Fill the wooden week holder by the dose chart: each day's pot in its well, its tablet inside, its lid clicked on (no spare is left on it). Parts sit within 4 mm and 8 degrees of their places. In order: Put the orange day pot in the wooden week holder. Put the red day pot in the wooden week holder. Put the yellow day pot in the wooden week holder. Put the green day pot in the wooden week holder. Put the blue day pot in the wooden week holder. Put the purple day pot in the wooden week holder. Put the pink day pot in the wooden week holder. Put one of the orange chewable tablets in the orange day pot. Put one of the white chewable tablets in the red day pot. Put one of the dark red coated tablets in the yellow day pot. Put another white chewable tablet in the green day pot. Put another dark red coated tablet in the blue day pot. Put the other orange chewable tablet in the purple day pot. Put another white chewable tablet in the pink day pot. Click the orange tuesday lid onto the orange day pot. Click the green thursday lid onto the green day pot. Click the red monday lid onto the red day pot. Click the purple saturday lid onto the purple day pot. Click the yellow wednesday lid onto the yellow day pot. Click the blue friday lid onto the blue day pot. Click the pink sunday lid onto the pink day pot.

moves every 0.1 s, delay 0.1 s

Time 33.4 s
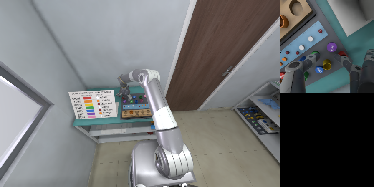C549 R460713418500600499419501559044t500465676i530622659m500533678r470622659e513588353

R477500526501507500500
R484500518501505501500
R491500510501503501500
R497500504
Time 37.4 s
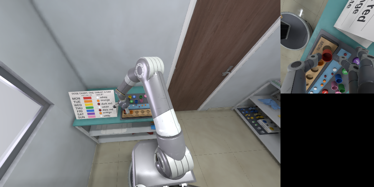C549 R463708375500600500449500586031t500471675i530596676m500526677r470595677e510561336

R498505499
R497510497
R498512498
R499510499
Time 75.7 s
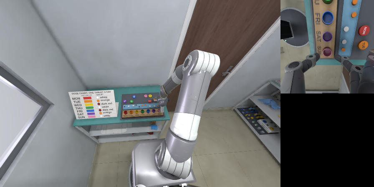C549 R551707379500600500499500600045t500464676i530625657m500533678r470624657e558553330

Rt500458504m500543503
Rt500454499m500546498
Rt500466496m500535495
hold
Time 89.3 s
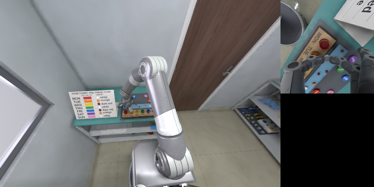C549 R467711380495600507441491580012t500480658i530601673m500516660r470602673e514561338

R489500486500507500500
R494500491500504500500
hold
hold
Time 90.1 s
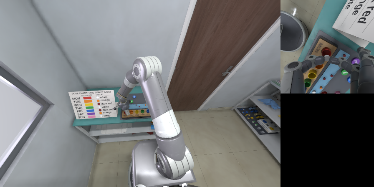C549 R462711374495600508449491586012t500480658i530601674m500516660r470601674e507559334

R499507501497500498500
R498515500494500496500
R498516500494500497500
R499512501497500498500t500502499i500499500m500496498r500499500
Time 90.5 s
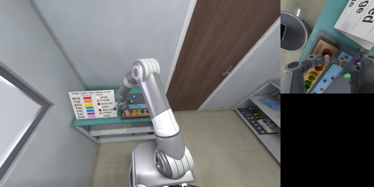C549 R462715374499600502449498586012t500480658i530601674m500516660r470601674e506563337

R500507500t500501499i500499500m500498499
R500504499t500499500i500501500m500501500r500501500
Rt500498500i500501500m500502500r500501500
Rt500496500m500504500
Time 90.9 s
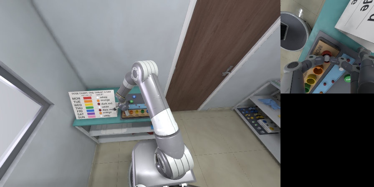C549 R462718374500600500449500586012t500480658i530601674m500516660r470601673e505567339

Rt500495500m500506500
Rt500493501i500511493m500508501r500511493
R500499500i500515490m500507501r500515490
R501496500t500495501i500515490m500506501r500518487
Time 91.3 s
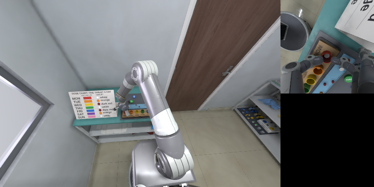C549 R462718374500600500449500586022t500475657i530606671m500521660r470606671e505567339

R502492501t500498500i500514490m500502500r500514490
R505488503t500501500i500510492m500499500r500509493
R509487505t500502500r500505496
R512489507i500503497m500498500r500502498
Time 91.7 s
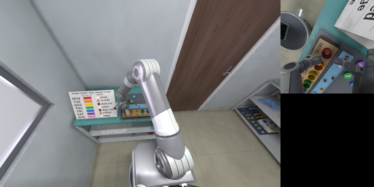C549 R463714375500600500449500586028t500473658i530622659m500524660r470623659e507564338

R513492508
R512496507t500501500i500501499r500501499
R507498504
hold
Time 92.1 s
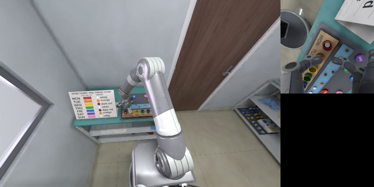C549 R469711378500600500449500586025t500474658i530624657m500523660r470624657e511562338

R499500500
hold
hold
R497502504500499501500
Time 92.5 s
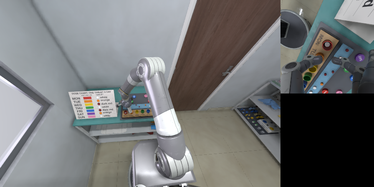C549 R469711378500600500449500586025t500475658i530624657m500523660r470625657e512562338

R493505510501497501500
R487509519502493501500
R481512526503490502500
R479514528504490503500t500502499i500498502m500497499r500498502
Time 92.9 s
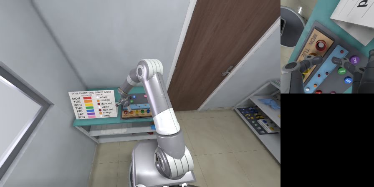C549 R464714385498600502443497582025t500475658i530624657m500523660r470625657e511566341

R480514527504491503500t500502500i500501500m500498500r500501500
R485510521503493502500t500501499i500499501m500497499r500499501
R491506513502495502500t500501500i500501499m500500501r500500499
R496502505m500501500
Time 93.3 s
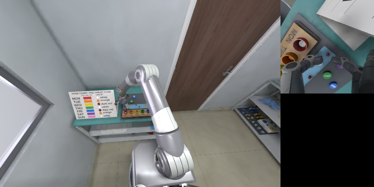C549 R457719395495600506433492574021t500476657i530623658m500520660r470624658e508576346

Ri500503497r500503497
Rr500503497
Rr500503497
Rr500503497
Rr500503497
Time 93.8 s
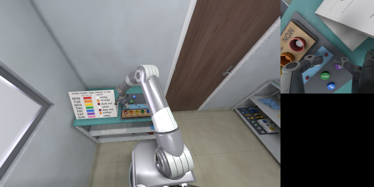C549 R456719396494600506432491573022t500476658i530622659m500522660r470619662e509577347

Rr500503497
hold
R500501500r500506494
R501507501
R501513501t500504500i500503497m500496500
R501514500t500505500m500495500
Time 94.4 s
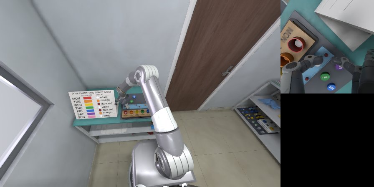C549 R456721396494600506432491573022t500476658i530622659m500522660r470619662e508578347

R501512500
R501507500t500504500i500503497m500495500
Rt500503500m500495500
Rt500503500m500495500
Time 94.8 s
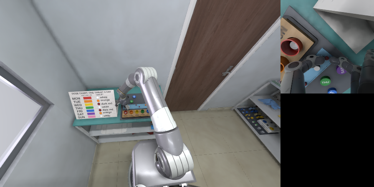C549 R456726396494600506432491573011t500481658i530621660m500516660r470619662e507581348

Rt500504500m500495500
Rt500504500m500495500
Rt500500499i500503497m500498499r500505495
Rt500502498i500499500m500495497r500502498
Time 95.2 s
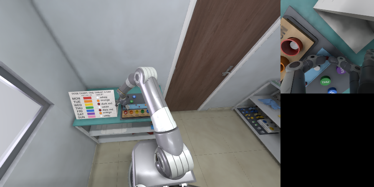C549 R456725396494600506432491573006t500483659i530621660m500513661r470619662e507581348

R501496500i500496503r500498502
R502490499t500504498i500495504m500494497r500496503e506493499
R506480496i500497502r500496503e511484496
R513474493i500499501r500496503
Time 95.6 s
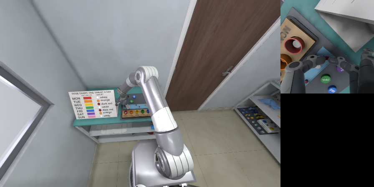C549 R457723396494600506432491573006t500483658i530613667m500512660r470615665e509580348

R522474488r500495503
R530478483i500501499
R535486481
R537494480r500495503
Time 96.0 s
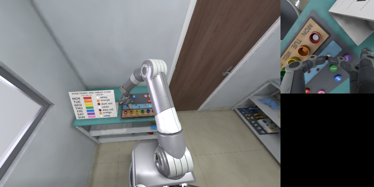C549 R468712390493600507432490573006t500483658i530610669m500512660r470609669e516567343

R538499479r500494504
R538500480
R534500482
R528500484
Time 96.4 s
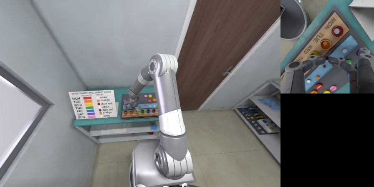C549 R484711380493600507432490573006t500483658i530607671m500512660r470604672e524559338

R520500489
R512500493
R506500497
hold
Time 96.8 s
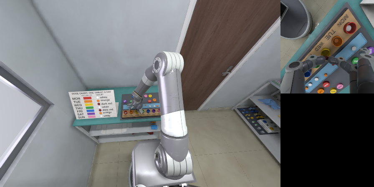C549 R492711376493600507432491573006t500483658i530607671m500512660r470603673e528556336

hold
hold
hold
R499507500497500497500
R498514500495500495500
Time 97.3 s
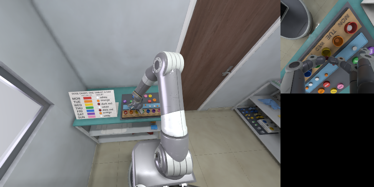C549 R492712376494600506432492573006t500483658i530607671m500512660r470603673e528556336

R498515501496500495500
R500512501498500497500t500503498i500503498m500496498r500500499
R500507500499500499500t500501499i500501499m500499499r500500499
R500504501t500499500i500501500m500501500r500501500
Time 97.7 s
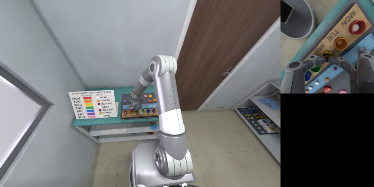C549 R492718376500600500432500573006t500483658i530606671m500512660r470602673e525562341

Rt500497500m500502500r500501500
Rt500496500i500502499m500504500
Rt500494501m500506501
Rt500494501i500509494m500509501r500510493
